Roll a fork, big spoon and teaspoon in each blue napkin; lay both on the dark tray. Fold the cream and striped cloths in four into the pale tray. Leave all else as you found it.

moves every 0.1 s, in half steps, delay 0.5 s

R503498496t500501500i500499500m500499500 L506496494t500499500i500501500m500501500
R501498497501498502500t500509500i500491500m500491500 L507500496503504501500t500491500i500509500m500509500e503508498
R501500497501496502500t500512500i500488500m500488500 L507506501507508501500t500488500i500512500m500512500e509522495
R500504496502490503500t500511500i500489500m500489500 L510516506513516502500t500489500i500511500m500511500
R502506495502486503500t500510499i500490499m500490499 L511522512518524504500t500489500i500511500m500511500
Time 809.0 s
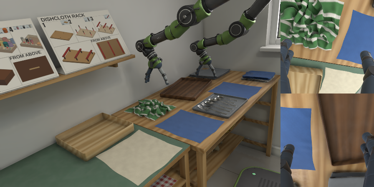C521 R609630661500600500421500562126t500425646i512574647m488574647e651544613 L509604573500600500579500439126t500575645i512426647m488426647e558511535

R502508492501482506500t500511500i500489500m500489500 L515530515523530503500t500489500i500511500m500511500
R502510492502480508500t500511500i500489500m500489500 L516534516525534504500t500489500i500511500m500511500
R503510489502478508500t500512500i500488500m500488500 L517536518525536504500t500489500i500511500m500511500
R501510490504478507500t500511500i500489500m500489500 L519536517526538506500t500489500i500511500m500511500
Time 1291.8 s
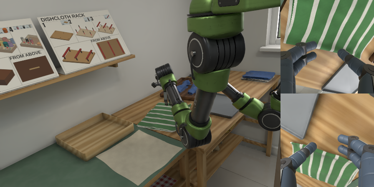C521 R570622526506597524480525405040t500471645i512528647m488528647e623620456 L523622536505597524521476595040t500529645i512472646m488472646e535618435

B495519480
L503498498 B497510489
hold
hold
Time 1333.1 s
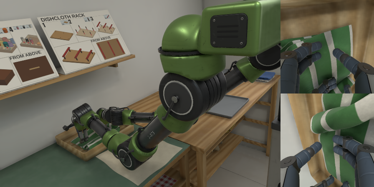C521 R415646526447572545554570454021t500481645i512518647m488519647e536607465 L399647502482595526446469578021t500519646i512482647m488482647e479615413

L503506501
L502508499
L502508499
L502508499
L502508499
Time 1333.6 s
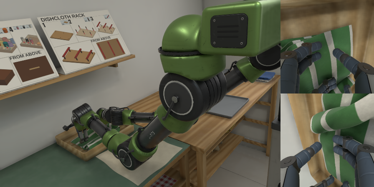C521 R415646526447572545554570454021t500481645i512518647m488519647e536607465 L399647502482595526446469578021t500519646i512482647m488482647e478615413

L504506500
L504504500
L504504500
L502504499
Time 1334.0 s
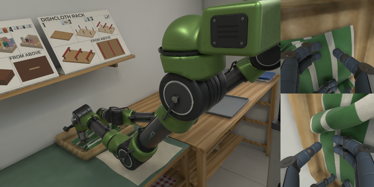C521 R415646526447572545554570454021t500481645i512518647m488519647e536607465 L399649502482595526446469578021t500519646i512482647m488482647e479615413

L502506499
L502506499
L503498501
Li500499501
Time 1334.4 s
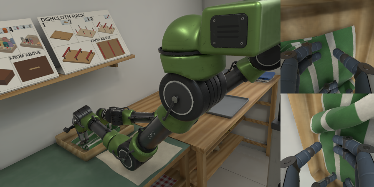C521 R415646526447572545554570454021t500481645i512518647m488519647e536607465 L399650502482595526446469578021t500519646i512482646m488482647e479615413

hold
L502498499
hold
Li500498501
R504498500
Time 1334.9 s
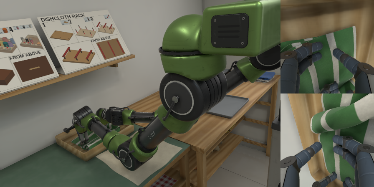C521 R416646526447572545554570454021t500481645i512518647m488519647e536607465 L399651502482595526446469578020t500519646i512483646m488482646e479615413

R506498503
R510500506
R511502508
R514502508
R514502508 Li500497501
R515500510
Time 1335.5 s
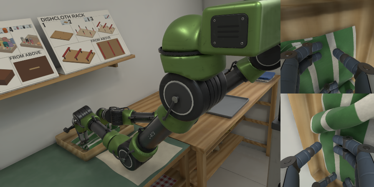C521 R415646526447572545554570454021t500481645i512518647m488519647e536607465 L399650502482595526446469578020t500519646i512483646m488482646e479615413

R513498511
R513498511
R513498511
R515498510
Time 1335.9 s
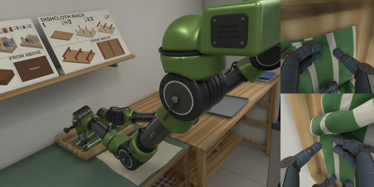C521 R417646527447572545554570453021t500481645i512518647m488519647e537608465 L399650502482595526446469578020t500519646i512483646m488482646e479615413

R516498512
R515498510
R513498511 Li500496501
R513498511
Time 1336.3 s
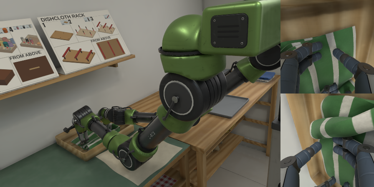C521 R418647529447572545554570453021t500481645i512518647m488519647e539609466 L399650502482595526446469578020t500519646i512483646m488482646e479615413

R513496511
R515496510
R515496510
R515498510
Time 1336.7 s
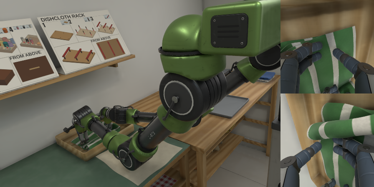C521 R420647530447572545554570454021t500481645i512518647m488518647e540610466 L399650502482595526446469578020t500519646i512483646m488482646e479615413

R513498511
R513498511
R513496511
R513498511 Li500496502
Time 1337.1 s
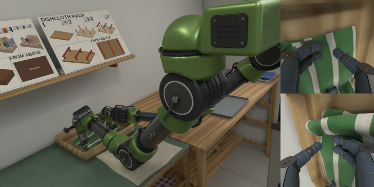C521 R421647532447572545554570454021t500481645i512518647m488518647e541611467 L399650502482595526446469578020t500519646i512482646m488482646e479615413

R513496511
R515498510
R515498510 Li500496501
R515498510
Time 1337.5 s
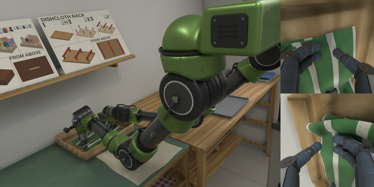C521 R423647534447572545554570453021t500481645i512518647m488518647e542612468 L399650502482595526446469578020t500519646i512482646m488482646e479615413

R513498511
R513498511499500498500i500499500
R513498511
R513498511
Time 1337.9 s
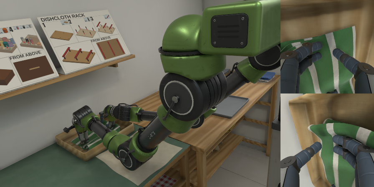C521 R425647536447572545554570454021t500481645i512518647m488518647e544613468 L399650502482595526446469578020t500519646i512482647m488482646e479615413

R512498509
R511498508
Li500495501
hold
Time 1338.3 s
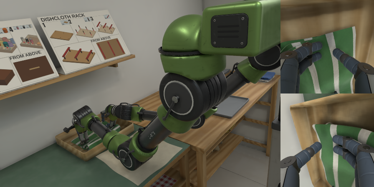C521 R426647538447572545554570453021t500481645i512518647m488519647e545614469 L399650502482595526446469578020t500519646i512482647m488482646e479615413

hold
hold
R505498502
R506500503 Li500496501
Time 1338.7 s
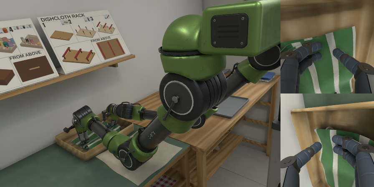C521 R428647539448572545555569453020t500481645i512518647m488518647e546614469 L399650502482595526446469578020t500519646i512482647m488482646e479615413

R507504505
R507506505
R507506505
R505504502
R504504500
R504504500
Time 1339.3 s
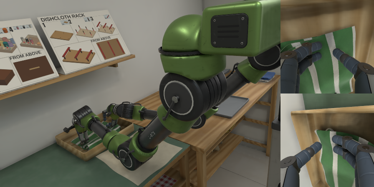C521 R429647540447572545555569453020t500481645i512518647m488518647e546614470 L399650502482595526446469578020t500519646i512482647m488482646e479615413

R504504500i500501500
R503504501
R503504501
R502504499
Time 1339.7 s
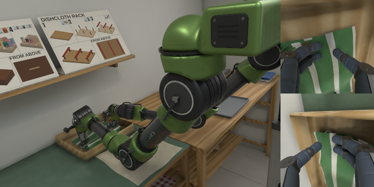C521 R429648541447572545555569453020t500481645i512517647m488518647e546614470 L399650502482595526446469578020t500519646i512482646m488482646e479615413

R503504498
hold
R503498501
hold
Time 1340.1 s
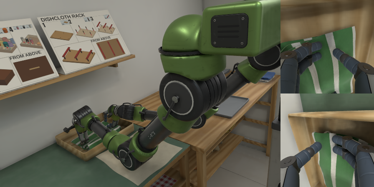C521 R429649541447572545555569453020t500481645i512518647m488517646e546614470 L399650502482595526446469578020t500519646i512482646m488482646e479615413

Rm500503501
Ri500502500 L502498499
R503498498m500503501
Rm500503501 Li500497502
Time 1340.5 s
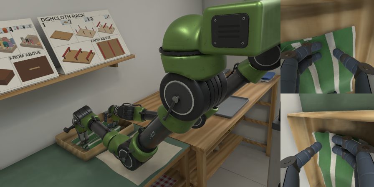C521 R429650541447572545555569453019t500481645i512517646m488516646e546614470 L399650502482595526446469578021t500519646i512482646m488482646e479615413

Rm500503501
R503494498 L502496499
R503484498m500503501 L502488499
R503470498i500501501 L502478499
R503456498 L502464499i500498500
R509444495497500499500i500499500m500500499 L506454494501500502500i500500499
R516440489494502494500m500499499 L512444489505500504500i500502499
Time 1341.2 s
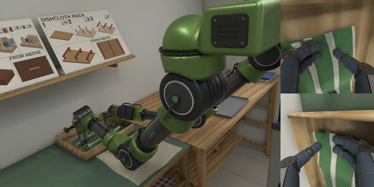C521 R429649541448572545555569453020t500481645i512518646m488517646e546614470 L399650502482595526446469578021t500519646i512481647m488482646e479615413

R526440476490502490500 L520442478507500505500i500502499
R535446464488502486500m500499500 L528444468510500506500
R540452457487502484500 L531448462510500506500
R543460453487502484500 L535454460507500505500
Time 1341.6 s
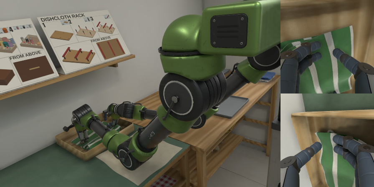C521 R429646541448572545555569453022t500481645i512519647m488520647e546615470 L399648502482595526446469578022t500519646i512479648m488482646e478615413

R541464454485502485500 L538460461507500505500i500501500
R543470453485502485500 L538466461506500506500
R543474453485504485500 L539472460505500504500
R542478452487504484500 L539474460505500504500
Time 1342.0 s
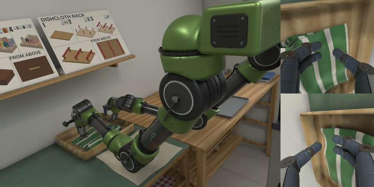C521 R432637538451576543557565450021t500481645i512518647m488519646e548616469 L401639499480594529447465577021t500519646i512481647m488482646e480618411

R539482455488504486500 L538480461505500502500
R533488461489502488500 L532486466504500503500
R526494472492502490500 L525492475504500503500
R516498484 L516494487
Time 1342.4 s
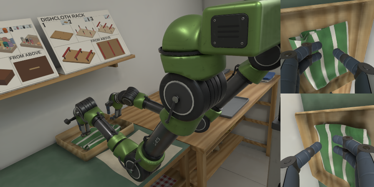C521 R439632531458583537562556444020t500481645i512518647m488518647e549618466 L407632493477592533448460575020t500519646i512482647m488482646e485623405

R510498492
hold
hold
hold
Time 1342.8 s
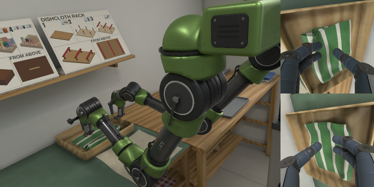C521 R445629524465588532564547440020t500481645i512518647m488518647e550619464 L412629487475590535449457574020t500519646i512482647m488482646e490627401

hold
hold
R500500500
hold
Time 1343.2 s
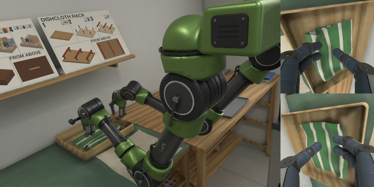C521 R447629521468590530565544438020t500481645i512518647m488518647e551620464 L414629485475590536449456574020t500519646i512482647m488482646e491628399

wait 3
B498504496
B495511488
B492520479
R500496496 B489528470
B486537461
B483544452
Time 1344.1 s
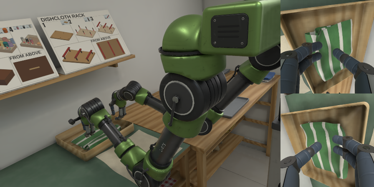C521 R447629522468590530565544438020t500481645i512518647m488518647e550620464 L414629485475590536449456574020t500519646i512482647m488482646e491628399

B480551446
B478556440
B477562435
B477565430
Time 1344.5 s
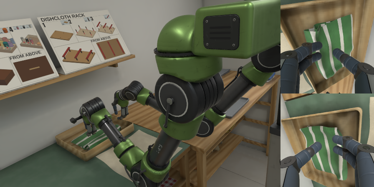C521 R451629522470590532562544435020t500481645i512518647m488518647e551620458 L416628488476590537453456576020t500519646i512482647m488482646e488628397

B476568427
B475569426
B475570426
B475569427
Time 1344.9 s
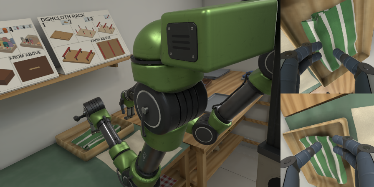C521 R462629520475590536552544426020t500481645i512518647m488518647e551620442 L423629491482590540465456583020t500519646i512482647m488482646e480628391

B476567429
B477563432
B478559437
B480553443
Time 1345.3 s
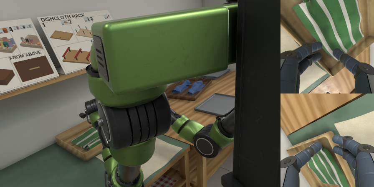C521 R476629515483590541535544418020t500481645i512518647m488518647e548620421 L432629495491590543483456588020t500519646i512482647m488482646e468628385

B482547450
B485540457
B487532465
B490523474
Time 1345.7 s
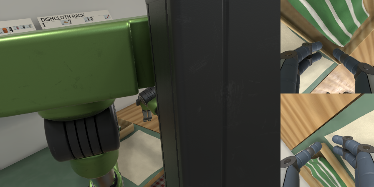C521 R489629508491590543518544412020t500481645i512518647m488518647e540620401 L441628497500590544501456590020t500519646i512482647m488482646e455628382

B494515484
hold
hold
hold
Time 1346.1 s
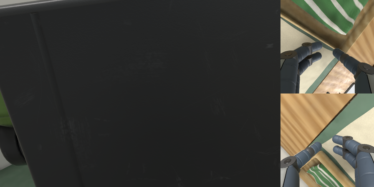C521 R497629501498590544505544410020t500481645i512518647m488518647e532620388 L448629497507590544514456589020t500519646i512482647m488482646e445628382

hold
hold
hold
hold
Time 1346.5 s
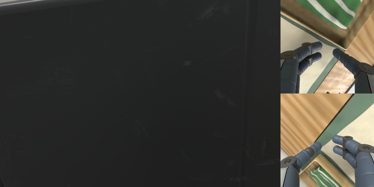C521 R500629498500590544500544410020t500481645i512518647m488518647e529620383 L451628497509590543519456588020t500519646i512482647m488482646e441628382

hold
hold
hold
hold
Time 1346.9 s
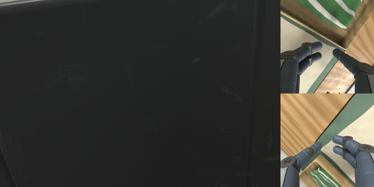C521 R500629498500590544500544410020t500481645i512518647m488518647e529620383 L451629497509590543519456588020t500519646i512482647m488482646e441628382

hold
R501492497e499492503 L501492497e499492503
R501480497e499480503 L501480497e499480503
R501464497e499464503 L501464497e499464503
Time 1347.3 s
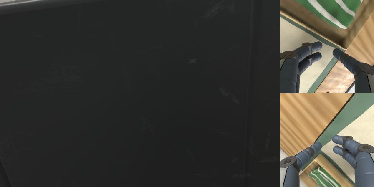C521 R500629498500590544500544410020t500481645i512518647m488518647e529620383 L451629497509590543519456588020t500519646i512482647m488482646e441628382

R501448497e499450503 L501448497e500450504
R501436497e498442505 L501434497e501442506
R502430499e498438505 L502430499e500440509
R502432499e498440505 L502432499e499440507
R502440499e499442503 L502442499e500442504
R501444497e501444502 L501444497e501444502
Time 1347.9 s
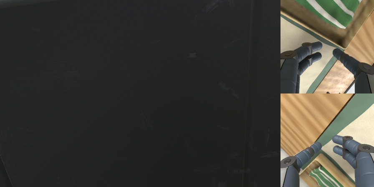C521 R500626498500590544500544410020t500481645i512518647m488518647e529617383 L451626497509590543519456588020t500519646i512482647m488482646e441626382

R501444497e501444502 L501444497e501444502
R501444497e501444502 L501442497e501444502
R501442497e499442503 L501442497e499444503
R501444497e501442502 L501444497e501444502
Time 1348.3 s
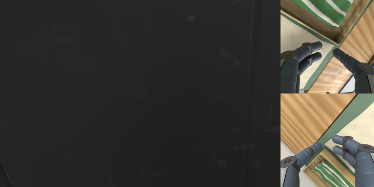C521 R500616498500590544500544410020t500481645i512518647m488518647e529608384 L451616497509590543519456588020t500519646i512482647m488482646e441617383

R502444499e501442502 L501446497e501444502
R502446499e501442502 L502446499e501444502
R503446498e501444502 L502444499e501444502
R503444496e501444502 L503442498e499444503
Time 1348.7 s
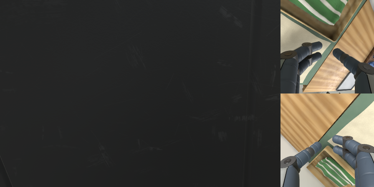C521 R500607498500590544500544410020t500481645i512518647m488518647e529599384 L451607497509590543519456588020t500519646i512482647m488482646e441608383

R503448496e500444500 L503446496e500444500
R501456497e502448499 L503456496e501448497
R501472497e502462499 Le501464497
hold
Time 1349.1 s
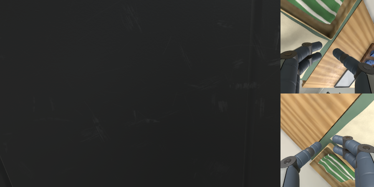C521 R500598498500590544500544410020t500481645i512518647m488518647e529591384 L451598497509590543519456588020t500519646i512482647m488482646e441599382

hold
hold
R500502488497506502500t500498500i500502500m500502500 L501500497498504501500t500501500i500498500m500498500
R500506475495510503500t500491500i500509500m500509500 L503506496495508503500t500509500i500491500m500491500
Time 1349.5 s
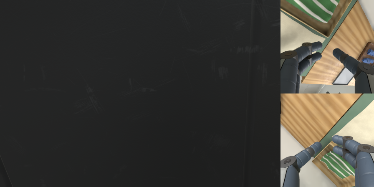C521 R500590498500590544500544410020t500481645i512518647m488518647e529582383 L451590497509590543519456588020t500519646i512482647m488482646e441591382

R499516457489518504500 L503514494490514506500
R500522443487524505500t500494500 L505520493486518508500
R499526432483530507500 L506526490484522509500
R498530426482534508500 L506530490483524510500
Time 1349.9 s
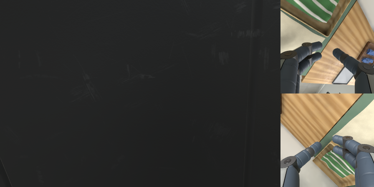C521 R500589498500590544500544410020t500481645i512518647m488518647e529580383 L451589497509590543519456588020t500519646i512482647m488482646e441588382

R497532421478534510500 L506532490481524511500
R497532421478536510500 L509532491479524512500
R497534421477536508500 L509532491479526512500
R499534420477536508500 L509534491481526511500
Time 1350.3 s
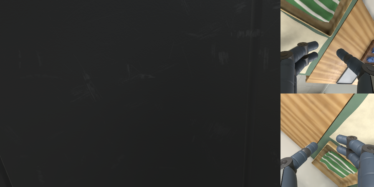C521 R500591493502592540492540409036t500472645i512526647m488526647e528581381 L452591496509592539525460588036t500527646i512474647m488474646e441588383

R497534421477534508500 L509532491481526511500
R499534420477534508500 L508534489481526511500
R499534420479536507500 L509532488481526511500
R499534420479536507500 L509532491481526511500
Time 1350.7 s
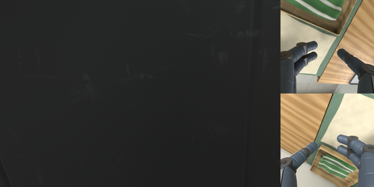C521 R499597481503596529473529408038t500472645i512527647m488527647e527583377 L452596495508596528538471588038t500528646i512473647m488473646e441586386

R498532423480534509500 L509532491480524509500
R499530429482530508500 L507530492482522508500
R499524441483526507500 L507524492484518509500
R499518453487520505500 L505518493488514507500
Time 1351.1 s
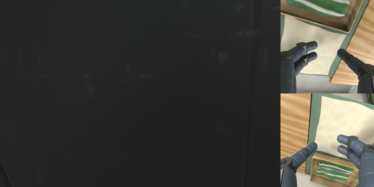C521 R499602468503599516455516412038t500472645i512527647m488527647e527585374 L453602494506599516552484584038t500528646i512473647m488473646e441583390

R500510470490514503500 L504508495493510504500
R502506483 L503504496
hold
hold
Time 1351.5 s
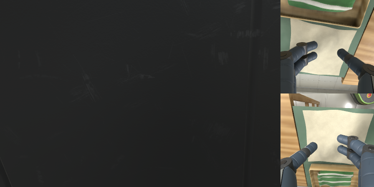C521 R499608456501600505438504421038t500472645i512527647m488527647e527587370 L454608492502600504564496577038t500528646i512473647m488473646e441580394

hold
R502512495 L501510497
R501526493 L501526497
R501546490 L501548497
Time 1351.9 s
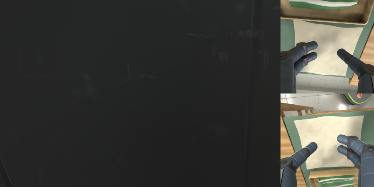C521 R498611450499600499431498428038t500472645i512527647m488527647e527588369 L455611491499600499569502572038t500528646i512473647m488473646e442579396

R501560490500502500500 L502562499500502500500
R501574490 L503576498
R500584488500504500500 L503584498
R501590490 L502588499501502502500
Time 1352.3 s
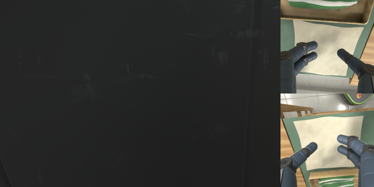C521 R499612450499600498431498428038t500472645i512527647m488527647e527588369 L455611491499600499569502572038t500528646i512473647m488473646e442579396

R501590490 L501590497501504502500
R502592492502502499500 L501590497
R502590495 L501590497
R500586496502502499500 L501586497502502499500
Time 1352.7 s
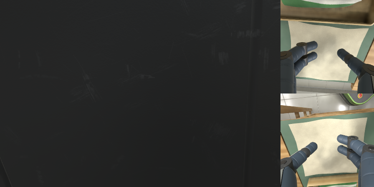C521 R499622448499600498430498428038t500472645i512527647m488527647e529590366 L455622491499600498570502572038t500528646i512473647m488473646e442580395

R501580497 L501580497
R501568497 L501566497
R501552497501500502500 L501550497
R501532497 L501530497
